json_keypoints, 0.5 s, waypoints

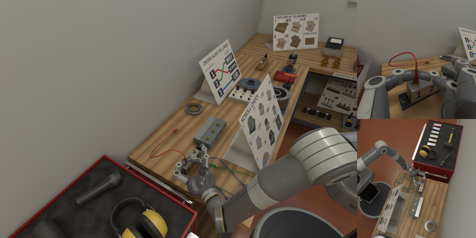R 579 419 76, 99 -17 1, -17 -99 0, 5, tips 0 -16 158, 30 94 177, 0 13 161, -30 94 177. Camera 156 743 783, 61 -44 -66, -61 -79 -4
{"arm": {"points": [460.9, 439.3, 75.2, 581.2, 431.2, 76.0, 577.0, 406.6, 76.0], "thumb": [0.0, -15.6, 158.0], "index": [30.3, 94.2, 176.5], "middle": [0.0, 12.6, 160.6], "ring": [-30.3, 94.1, 176.5]}}

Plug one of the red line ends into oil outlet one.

{"arm": {"points": [460.8, 439.6, 65.5, 580.7, 429.0, 65.8, 577.3, 409.3, 65.8], "thumb": [0.0, -10.5, 154.5], "index": [30.3, 94.1, 176.6], "middle": [0.0, 2.2, 154.7], "ring": [-30.3, 94.0, 176.6]}}
